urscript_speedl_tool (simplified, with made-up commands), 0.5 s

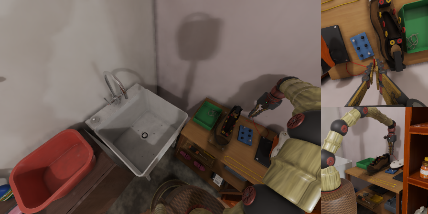R 635 678 423, 1 100 0, -66 0 75, 5. Base. Head 39 54. Camera 841, 0 81 58, 100 0 0

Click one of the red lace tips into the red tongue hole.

speedl(in_tool([0.068, 0.083, -0.064, -0.17, -0.39, -1.51]), a=5)
rq_move(255)
set_base([0.000, 0.000, 0.000])
set_head([0.00, 0.00])
